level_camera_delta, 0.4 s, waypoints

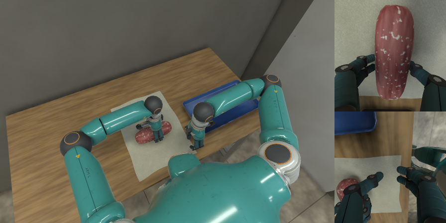R 140 787 345, -4 100 -4, 43 -2 -90, 28, tips 0 -23 145, 12 22 146, -12 22 146. L -32 833 409, 0 100 -1, -43 0 90, 64, tips 0 43 146, 12 -37 147, -12 -38 147. Base. Camera 869, 3 84 54, 100 -4 0

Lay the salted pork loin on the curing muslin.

R498502497500500500499t500500500i500500500m500500500 L501508500500500500485t500483498i500514498m500514498
